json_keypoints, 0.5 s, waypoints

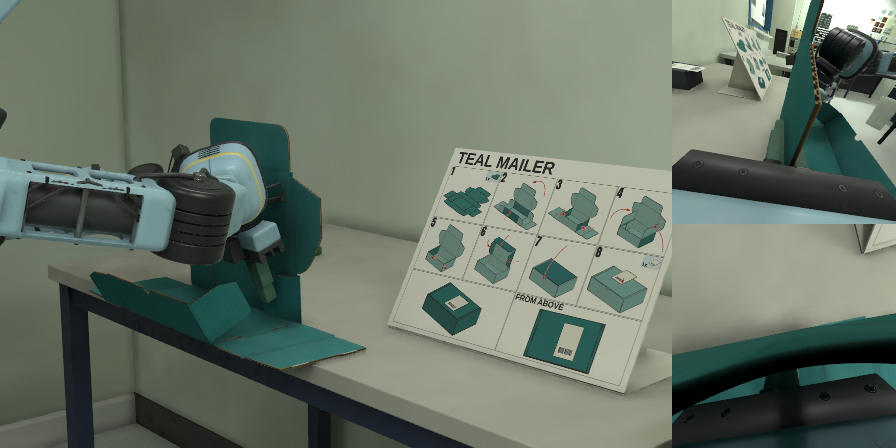R 626 -12 827, 34 5 -94, 19 -98 1, 0. L 616 177 915, 21 -96 -15, -98 -21 -3, 3. Base. Camera -49 -1476 1235, 47 86 -18, 88 -48 -1
{"right": {"points": [585.4, -18.5, 939.3, 623.9, -2.5, 826.4, 627.7, -22.1, 826.7]}, "left": {"points": [589.9, 292.5, 932.9, 604.6, 174.3, 914.2, 626.7, 179.1, 914.9]}, "base": [0.0, 0.0, 0.000]}

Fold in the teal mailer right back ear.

{"right": {"points": [536.5, -60.0, 991.1, 565.9, -26.1, 879.4, 569.1, -45.8, 876.1]}, "left": {"points": [590.6, 290.4, 918.8, 605.7, 172.7, 898.7, 625.2, 176.9, 898.7]}, "base": [-0.1, -0.1, 0.000]}
